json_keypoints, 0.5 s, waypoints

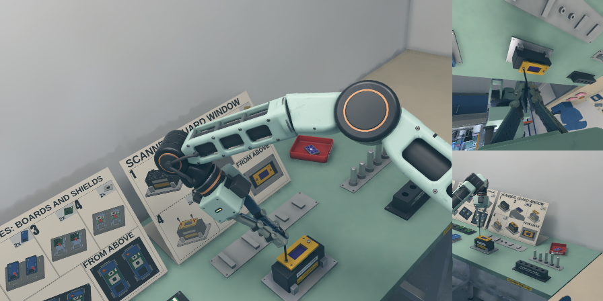R 481 119 156, -48 -41 -78, 63 -78 2, 3. Camera 27 461 793, 71 -41 -57, -59 -79 -16
{"arm": {"points": [539.1, 168.1, 249.3, 474.1, 128.4, 155.8, 488.6, 110.4, 156.2]}}

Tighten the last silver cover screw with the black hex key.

{"arm": {"points": [548.7, 147.6, 248.1, 478.2, 125.5, 153.0, 486.6, 107.3, 153.1]}}
